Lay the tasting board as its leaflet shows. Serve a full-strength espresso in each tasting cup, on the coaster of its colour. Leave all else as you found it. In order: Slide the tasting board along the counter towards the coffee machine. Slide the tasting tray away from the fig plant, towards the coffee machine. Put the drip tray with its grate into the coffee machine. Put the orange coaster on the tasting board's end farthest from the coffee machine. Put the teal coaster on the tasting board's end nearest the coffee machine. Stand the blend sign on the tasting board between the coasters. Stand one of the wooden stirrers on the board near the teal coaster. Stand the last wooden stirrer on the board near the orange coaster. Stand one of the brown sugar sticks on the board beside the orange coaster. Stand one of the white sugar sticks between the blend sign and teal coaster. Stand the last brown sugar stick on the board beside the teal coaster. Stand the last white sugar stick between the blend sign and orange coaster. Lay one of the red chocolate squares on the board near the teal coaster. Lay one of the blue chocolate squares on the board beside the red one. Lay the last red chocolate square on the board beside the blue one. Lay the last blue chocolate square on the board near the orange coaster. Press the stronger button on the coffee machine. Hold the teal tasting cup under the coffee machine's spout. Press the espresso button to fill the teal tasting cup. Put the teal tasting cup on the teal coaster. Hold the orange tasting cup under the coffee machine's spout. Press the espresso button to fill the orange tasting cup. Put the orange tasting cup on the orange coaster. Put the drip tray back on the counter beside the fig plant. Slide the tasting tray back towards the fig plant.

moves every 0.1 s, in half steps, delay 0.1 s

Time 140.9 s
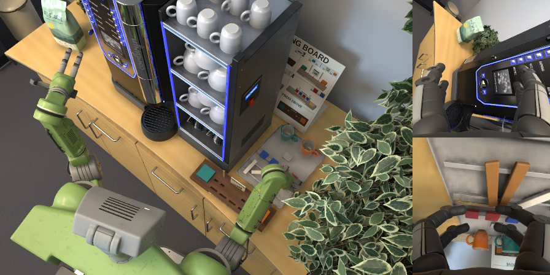C563 R574863390534589530423508563045t519470630i518530630m482530631r482470631e514840312 L379762448491544589546422543126t518574647i518426647m482426647r482574647e390810377

R502500512502520499500
R502502512502518499500
R504504511500518500500
R504508509500516500500
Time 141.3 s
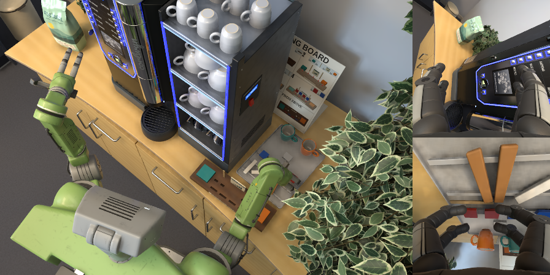C563 R574864393539589526433508573045t519470630i518530630m482530631r482470631e514839316 L379762448492544589546422543126t518574647i518426647m482426647r482574647e390810377

R504518505500510500500
R503522501500506500500
R505518496
R506510493
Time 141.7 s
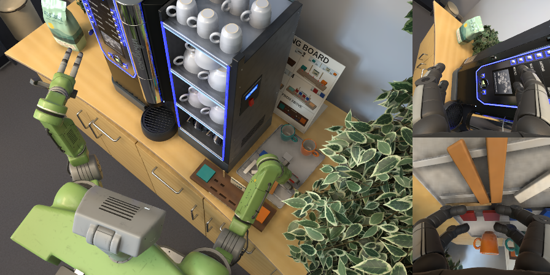C563 R575868394540589522438508578045t519470630i518530630m482530631r482470631e514839317 L379762448492544589546422543126t518574647i518426647m482426647r482574647e390810377

R505504492
R505500492
R507500491
R507500491
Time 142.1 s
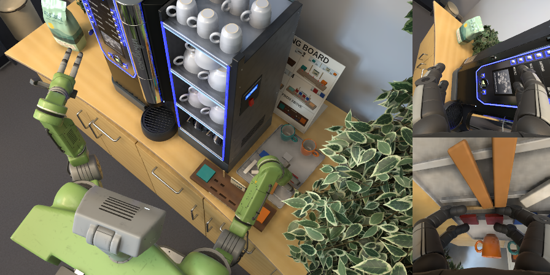C563 R576869393540589522438508578045t519470630i518530630m482530631r482470631e515840316 L379762448492544589546422543126t518574647i518426647m482426647r482574647e390810377

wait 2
R501500497i500498500
Ri500497500
hold
R501498497
R503496497i500497500
R503494497i500496500
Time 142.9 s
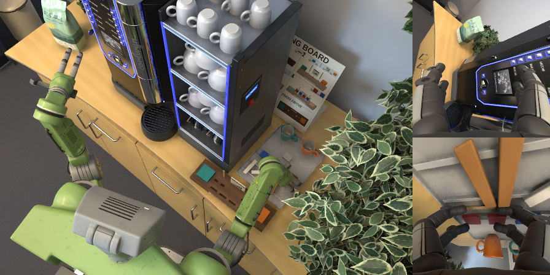C563 R577869392540589522438508578046t519470630i518531631m482530631r482470631e515840316 L379762448492544589546422543126t518574647i518426647m482426647r482574647e390810377

R503492497
R502490495
R502488495
R500486496
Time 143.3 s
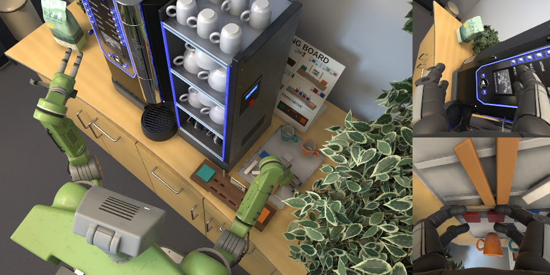C563 R577867392540589522438508578044t519470630i518530631m482530631r482470631e515839316 L379762448492544589546422543126t518574647i518426647m482426647r482574647e390810377

R501484497
R503484497
R502486495500498500500
R500490494500494500500i500498499
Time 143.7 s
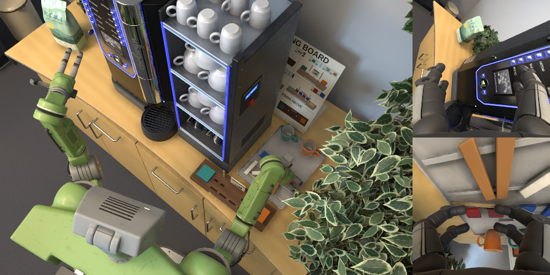C563 R578864392540589523438508578044t519470630i518529631m482530631r482470631e515838317 L379762448492544589546422543126t518574647i518426647m482426647r482574647e390810377

R497494493500490500500
R495498491500484500500
R492498490500480500500
R492498490500480500500
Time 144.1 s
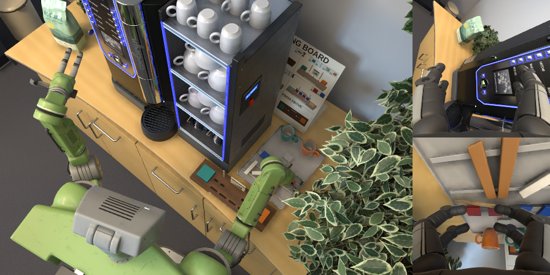C563 R576863391538589526431509572044t519470630i518529631m482530631r482470631e515839314 L379762448492544589546422543126t518574647i518426647m482426647r482574647e390810377

R492500490500480500500i500499499
R492500490500480500500
R494502489500482500500
R495504493500488500500
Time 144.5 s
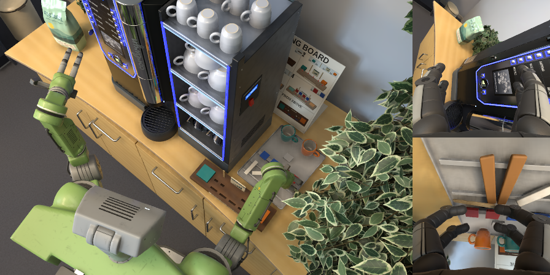C563 R574863389534589532420509560044t519470630i518529630m482530631r482470631e514840311 L379762448492544589546422543126t518574647i518426647m482426647r482574647e390810377

R496506495500494500500i500500501
hold
Ri500501501
hold
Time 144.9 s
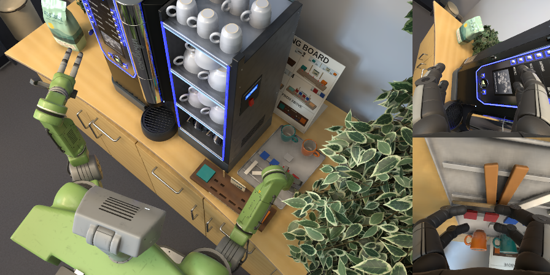C563 R574864389533589532419509558044t519470630i518529631m482530631r482470631e514841310 L379762448492544589546422543126t518574647i518426647m482426647r482574647e390810377

hold
R496484500t500505500i500496500m500496500r500504500
R494472500t500510500i500490500m500490500r500510500
R496474500501508502500t500512500i500488500m500488500r500512500
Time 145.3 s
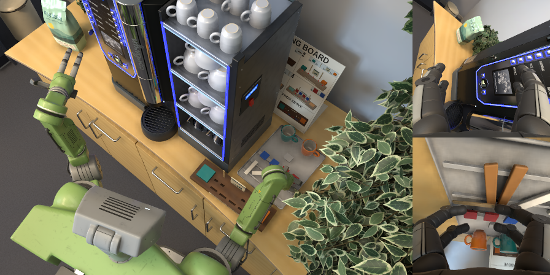C563 R573862389533589533419509558039t519472630i518528631m482528631r482472631e514840311 L379762448492544589546422543126t518574647i518426647m482426647r482574647e390810377

R497484499502516506500t500509500i500489500m500489500r500511500
R501492497501522508500t500506500i500494500m500495500r500505500
R502498495500526511500t500495499i500497498m500497498r500503498
R504500494500530511500t500501497i500489494m500489494r500511494
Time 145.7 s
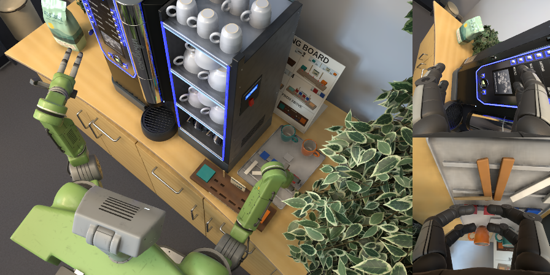C563 R573859388532590528428504570017t519482630i518516631m482516630r482484630e515838314 L379762448492544589546422543126t518574647i518426647m482426647r482574647e390810377

R504500494500534511500t500501500i500499500m500499500r500501500
R504500494500536513500t500501501i500501501m500501501r500499501
R504500494500536513500t500505499i500496499m500495499r500505499
R504502492500536513500t500502501i500502502m500502502r500498502
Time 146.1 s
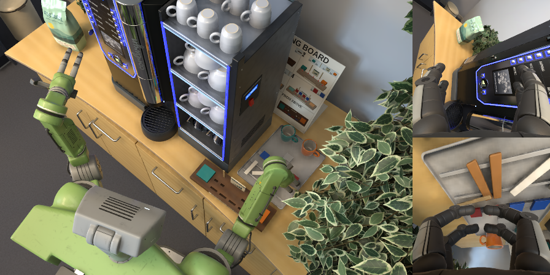C563 R574859388531593521446499584014t519483630i518513629m482513629r482487629e517835317 L379762448492544589546422543126t518574647i518426647m482426647r482574647e390810377

R502500493500534513500i500503502m500503502r500497502
R504500494500534513500
R504500494500536511500
R504500494500536511500i500501500m500501500
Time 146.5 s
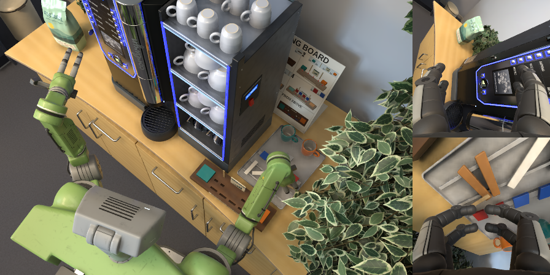C563 R574860386527595513470495595014t519485631i518514631m482514631r482485631e520833320 L379762448492544589546422543126t518574647i518426647m482426647r482574647e390810377

R504500492500536513500
R504500492500536513500
R504500494500534513500
R504500494500534513500
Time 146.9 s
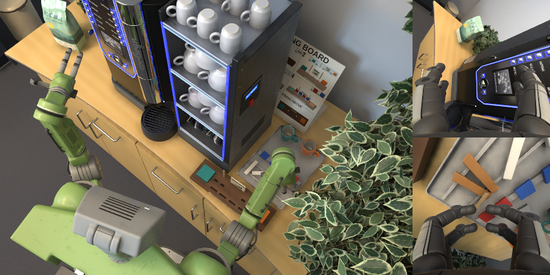C563 R575860385521598507497494600014t519485631i518515631m482515631r482485631e523830323 L379762448492544589546422543126t518574647i518426647m482426647r482574647e390810377

R504500492502536512500
R504500492502536512500
R504500492500534513500
R504500494500532511500
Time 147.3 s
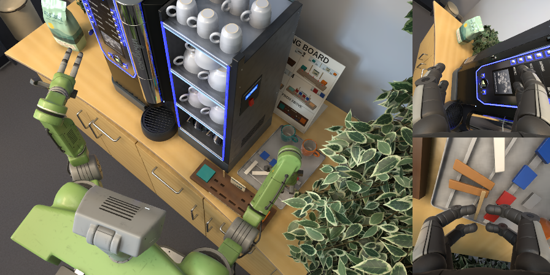C563 R576861384512599503527494596014t519485631i518515631m482515631r482485631e526828325 L379762448492544589546422543126t518574647i518426647m482426647r482574647e390810377

R504500494499528509500
R502500495501522508500
R502500495500518506500
hold
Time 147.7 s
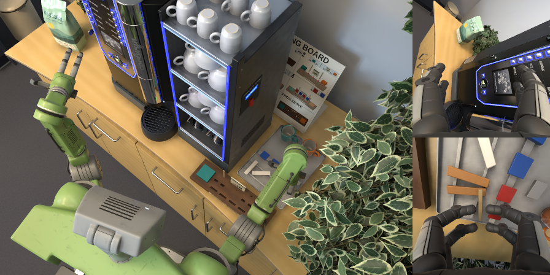C563 R576861383506600501544496590014t519485631i518515631m482515631r482485631e528826326 L379762448492544589546422543126t518574647i518426647m482426647r482574647e390810377

hold
hold
R499516498
R499532498503498501500
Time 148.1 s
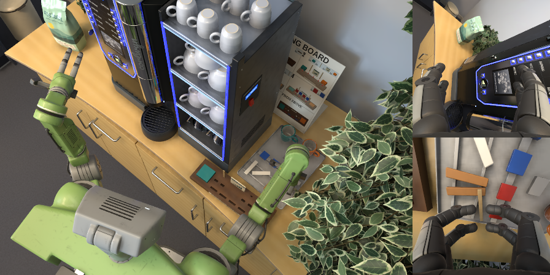C563 R576861383506600501545497589014t519485631i518515631m482515631r482485631e528827326 L379762448492544589546422543126t518574647i518426647m482426647r482574647e390810377

R499536498
R501528497
R500514496
R499504496
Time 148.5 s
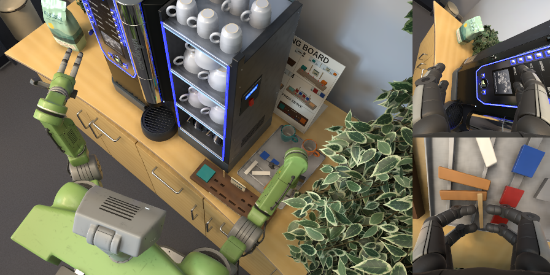C563 R576869383505600501545496589014t519485631i518515631m482515631r482485631e528831325 L379762448492544589546422543126t518574647i518426647m482426647r482574647e390810377

R499498498
hold
Rt500503500i500497500m500497500r500503500
Rt500505500i500495500m500495500r500505500
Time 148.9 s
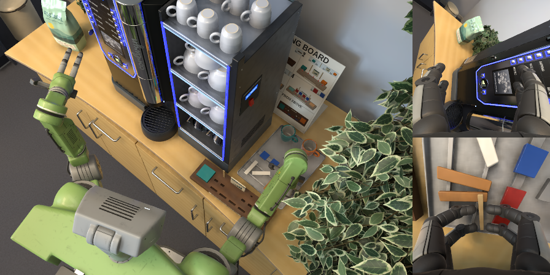C563 R576868383506600502545496589011t519487631i518514631m482514631r482486631e528831325 L379762448492544589546422543126t518574647i518426647m482426647r482574647e390810377

Rt500505500i500495500m500495500r500505500
Rt500504500i500495500m500495500r500505500
Rt500503500i500495500m500495500r500505500
Rt500498500i500500499m500495500r500505500
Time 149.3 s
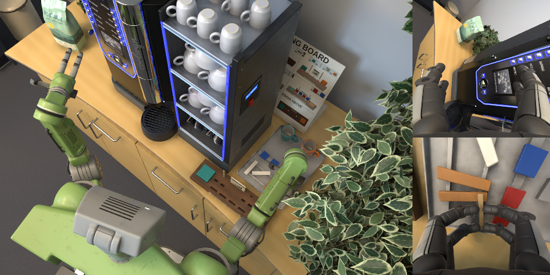C563 R576868383506600502545496589003t519491631i518509631m482508631r482492631e528831325 L379762448492544589546422543126t518574647i518426647m482426647r482574647e390810377

Rt500502498i500495497m500496497r500504497
Rt500503497i500494496m500496496r500504496
Rt500505497i500492496m500494496r500506496
R499494498t500506497r500506497
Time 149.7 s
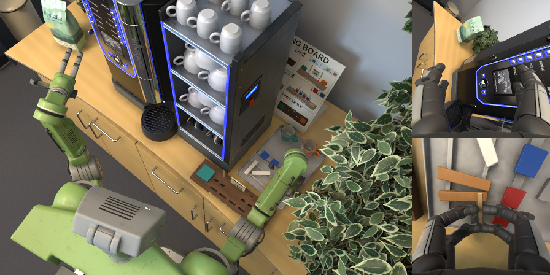C563 R576868383506600502545496589003t519490630i518509630m482506629r482494629e528831325 L379762448492544589546422543126t518574647i518426647m482426647r482574647e390810377

R501488497i500491496m500493497r500507497
R499482498i500490494m500493496r500507496
R499478496t500507496i500489493m500492495r500508495
R499476496i500488493m500491495r500509495
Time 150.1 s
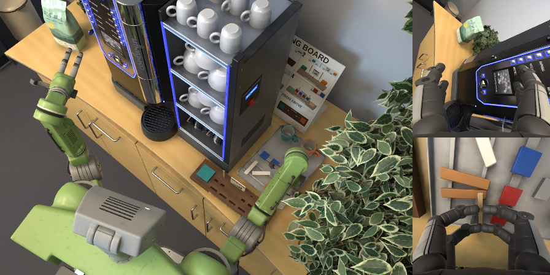C563 R576864383506600502545496589002t519490631i518509631m482506629r482494630e528829325 L379762448491544589546422543126t518574647i518426647m482426647r482574647e390810377

R499476498t500508495i500487492m500490494r500510494
R501484497
hold
hold
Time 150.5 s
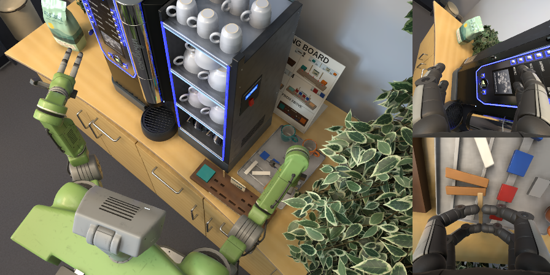C563 R576862383506600502545496589002t519490631i518509631m482506629r482494630e528827325 L379762448491544589546422543126t518574647i518426647m482426647r482574647e390810377

R499498498
hold
R499498496499492498500
R498500494499486498500
R497500493500478496500
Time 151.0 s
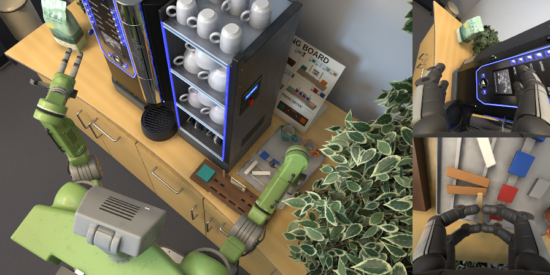C563 R576862383507600502538496592002t519490631i518509631m482506629r482494630e528828325 L379762448491544589546422543126t518574647i518426647m482426647r482574647e390810377

R497500493502472495500
R495500491502468495500
R496500489500466494500
R494502489500464494500
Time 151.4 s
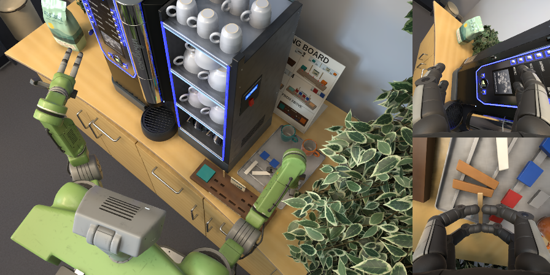C563 R575862381510599505514494599002t519490631i518509631m482506629r482494630e526830322 L379762448491544589546422543126t518574647i518426647m482426647r482574647e390810377

R494502489500462494500t499509494i500485491m500489493r500512493
R495500491502464493500t499511493i500483489m500486491r500514491
R496500489502464493500t500513492i500481486m500484489r500516489
R496502489500464494500t500512492i500482487m500485490r500515490
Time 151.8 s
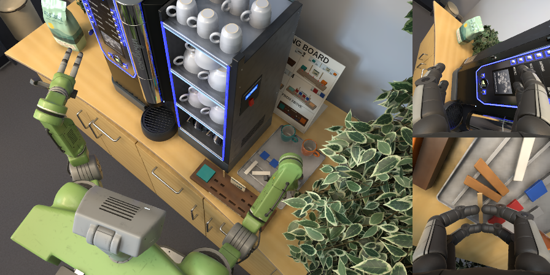C563 R574863380513599508489493599002t518490631i518508631m482505629r482495629e523832319 L379762448491544589546422543126t518574647i518426647m482426647r482574647e390810377

R496502489500464494500t500509494i500485490m500489493r500511493
R496500489502462493500t500511493i500483489m500487492r500513492
R494500489502462493500t500513491i500481487m500485490r500515490
R496502489500464494500t500514490i500479485m500483488r500518488
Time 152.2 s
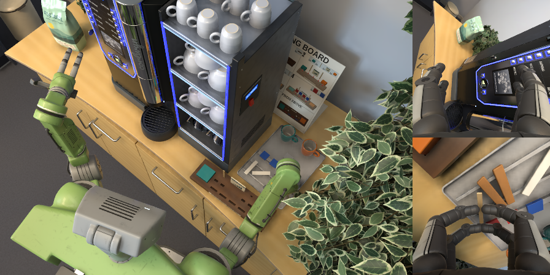C563 R573863378516598513462494592002t518490632i518508631m482505629r482495629e520834315 L379762448491544589546422543126t518574647i518426647m482426647r482574647e390810377

R496502489500464494500t500516488i500477483m500481486r500520486
R496500491502464493500t500518486i500476481m500479484r500521483
R496502491502466493500t501519484i500477483
R496502491500468496500t501518486i500481488m500477484r500523483
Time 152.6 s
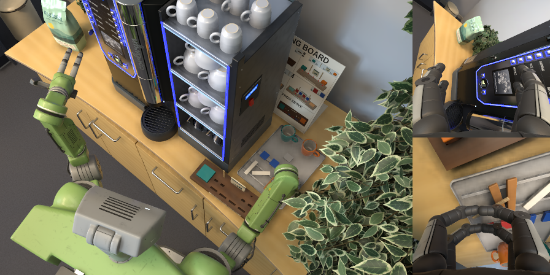C563 R572863376517597518438496579000t518491632i518502626m482505629r482495629e518836311 L379762448491544589546422543126t518574647i518426647m482426647r482574647e390810377

R496504491500474496500m500477483
R497516493501482497500
R499526496501490497500i500480486r500523482
R500522496500496500500
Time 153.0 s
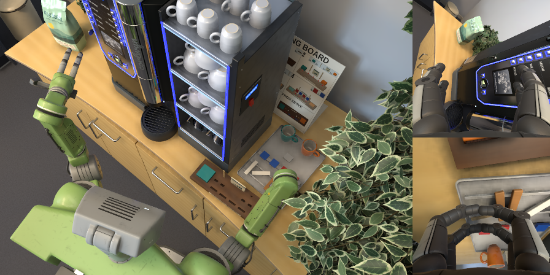C563 R571867376516597521427498568000t519492632i518503627m482505630r482495630e517838309 L379762448492544589546422543126t518574647i518426647m482426647r482574647e390810377

hold
Rt499514489i500484490m500482487r500518486
Rt499510493i500490495m500488492r500512492
Rt500506496i500496499m500494496r500506496
Rt500503497i500500501m500498499r500502498
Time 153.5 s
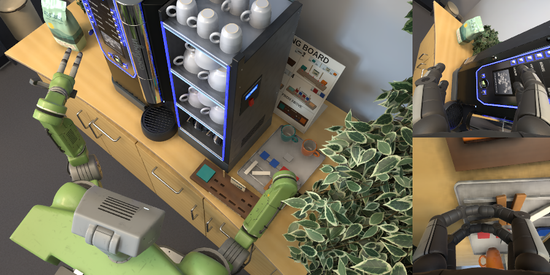C563 R572867376516597521427497568000t518491632i518503628m482505630r482495630e517839309 L379762448492544589546422543126t518574647i518426647m482426647r482574647e390810377

R501490497t500498498i500505502m500504500r500496500
R501478497t500489499i500516503m500515501r500485501
R500466500t500481501i500524503m500523501r500477501
R496462501t500483500i500520501r500480500
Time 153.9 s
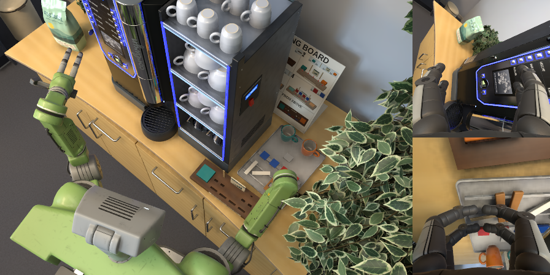C563 R572862376516597521427497568028t518477632i518521631m482522631r482477631e517837309 L380762448492544589546422543126t518574647i518426647m482426647r482574647e390810377

R495460504t500491499r500489500
R493466505
R494478502
hold
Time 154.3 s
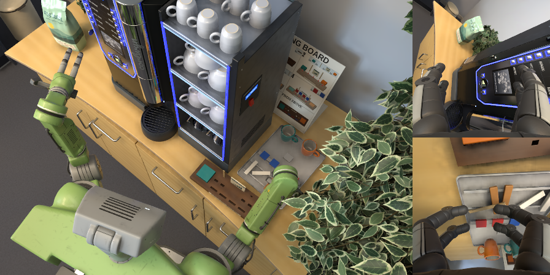C563 R570858377516597521427497569041t518471631i518528631m482529631r482471631e518834311 L379762448491544589546422543126t518574647i518426647m482426647r482574647e390810377

Rm500499500r500501500
hold
hold
Rt500496505i500504505m500504505r500496505
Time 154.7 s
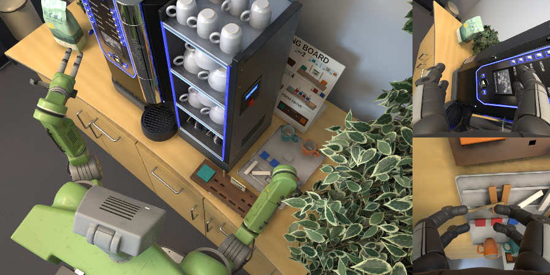C563 R570858377516596521427497569042t518471631i518529631m482529631r482471631e517834311 L379762448491544589546422543126t518574647i518426647m482426647r482574647e390809377

Rt500486512i500517513m500517513r500483513
Rt500470515i500533515m500533515r500467515
Rt500463510i500536510m500536510r500464510
Ri500522503m500522503r500478503
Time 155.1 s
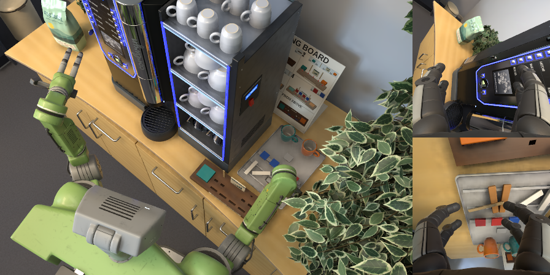C563 R570858377517596521427498569105t518441647i518561647m482562647r482439647e517834311 L379762448492544589546422543126t518574647i518426647m482426647r482574647e390810377

Rt500486499i500513499m500512499r500487499
Rt500495499m500505499
hold
Rt500499500i500501500
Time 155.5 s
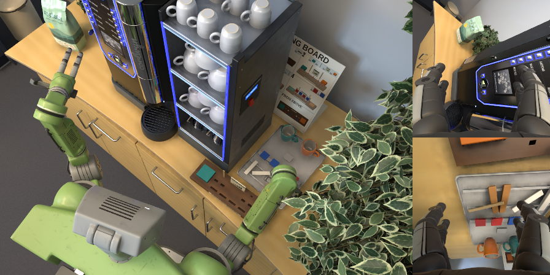C563 R570858377517596521427498569126t518426647i518574646m482574647r482426646e517834311 L379762448492544589546422543126t518574647i518426647m482426647r482574647e390810377

R503490497499502503500t500508500i500494500m500495500r500506500
R504490499499508503500t500513500i500488500m500489500r500512500
R506492498499512503500t500511500i500488500m500488500r500512500
R506492498497514503500t500508500i500488500m500489500r500511500
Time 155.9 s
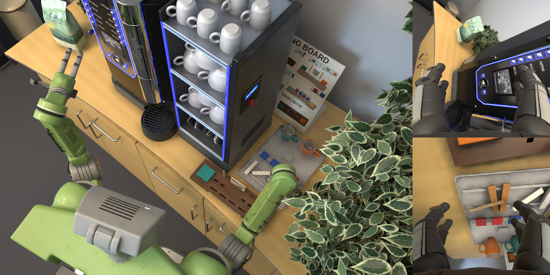C563 R570857377518596519432498574106t518439647i518561647m482562647r482439647e517834311 L379762448492544589546422543126t518574647i518426647m482426647r482574647e390809377

R504494499497516503500t500505500i500488500m500489500r500512500
R502496499499518503500t500504500i500488500m500489500r500512500
R502502499499518503500t500505500i500488500m500489500r500511500
R502500499499516503500t500507500i500488500m500489500r500512500
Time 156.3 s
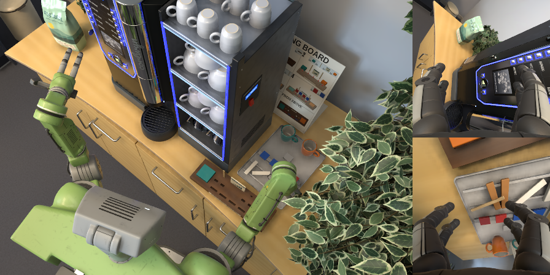C563 R571857377519597516443498582085t518446647i518546647m482548647r482453647e518833313 L379762448492544589546422543126t518574647i518426647m482426647r482574647e390810377

R500498500501516502500t500508500i500488500m500489500r500512500
R502498499500518500500t500509500i500488500m500489500r500512500
R502498499498518501500t500509500i500488500m500488500r500512500
R502498499499516503500t500509500i500488500m500488500r500512500
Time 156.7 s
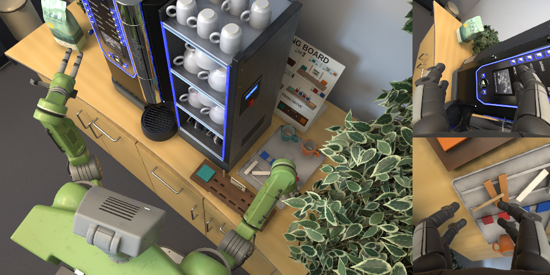C563 R571856377520597513452498588062t518456647i518534647m482536647r482465647e519832315 L379762448492544589546422543126t518574647i518426647m482426647r482574647e390810377

R502498499501516502500t500509500i500488500m500488500r500512500
R502498499500518500500t500512500i500488500m500487500r500512500
R502498499500518500500t500512500i500490500m500487500r500511500
R500498500499516503500t500513500i500495500m500494500r500506500
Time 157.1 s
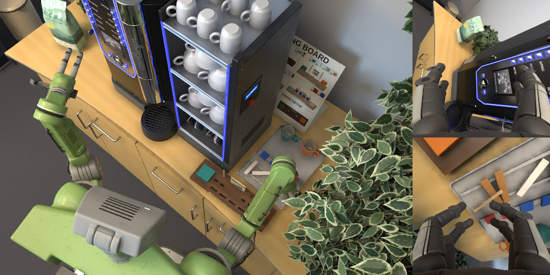C563 R572856378520597510466497594031t518472647i518519647m482519647r482481647e519832316 L379762448492544589546422543126t518574647i518426647m482426647r482574647e390810377

R502498499499516503500t500513500i500496500m500495500r500504500
R502498499500516500500t500503499i500494498m500494498r500506498
R502500499500518500500t500509496i500483494m500483494r500517494
R500498500501518502500t500502500i500499500m500499500r500501500
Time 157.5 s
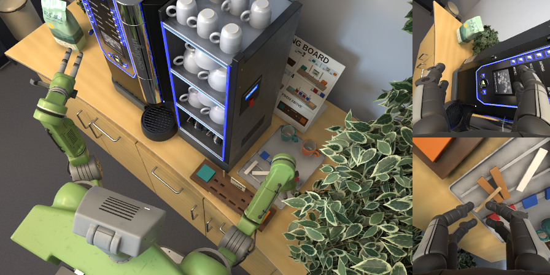C563 R572856378520598507478498598009t518483645i518508644m482508644r482492644e520831318 L379762448492544589546422543126t518574647i518426647m482426647r482574647e390810377

R502498499501516502500t500508498i500495498m500494498r500506498
R502498499498516501500t500497502i500508503m500508503r500492503
R502498499498518501500t500500501m500506502e503488507
R502498499500518500500
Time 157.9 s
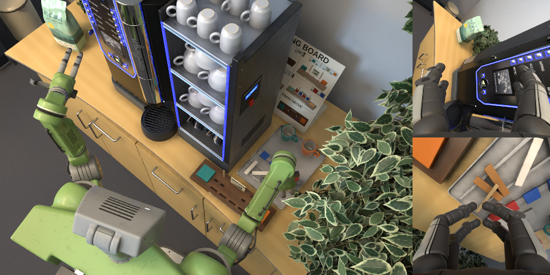C563 R572856378520598504491498600015t518483646i518514646m482514646r482486646e520829319 L379762448491544589546422543126t518574647i518426647m482426647r482574647e390809377

R502498499501516502500i500503501
R502498499501516502500
R502498499500518500500
R502500499498518501500
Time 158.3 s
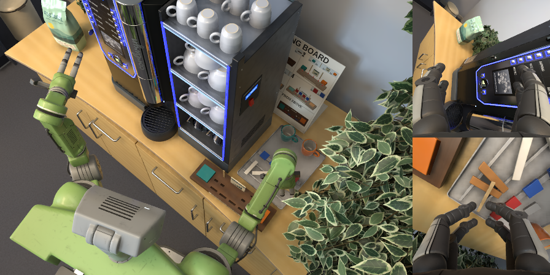C563 R573856379520598501504498600016t518484646i518516647m482516647r482485647e521828321 L379762448492544589546422543126t518574647i518426647m482426647r482574647e390810377

R502498499499516503500
R502498499501516502500
R502498499501518502500
R502498499500518500500
